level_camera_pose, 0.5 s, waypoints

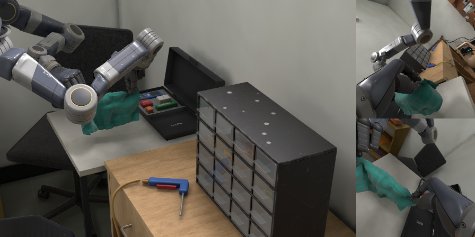R -155 849 1767, 0 100 0, -45 0 89, 0, tips 13 48 123, 24 47 125, 6 62 124, -10 43 56, -22 42 51. L -323 849 1683, 55 78 -32, -51 61 61, 0, tips 15 -37 125, 23 -49 125, 6 -48 126, -10 -43 56, -22 -42 51. Base. Camera 996, 0 48 88, 100 0 0
R461712692500600500455500589000t500500500i500500500m500500500r500500500l500500500 L419712671555578468449561561000t500500500i500500500m500500500r500500500l500500500 B500500500

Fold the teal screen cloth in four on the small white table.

R463709689500600500454500589000t503505498i498495498m501499500l501499501 L421709668t501486496i499504499m499506497
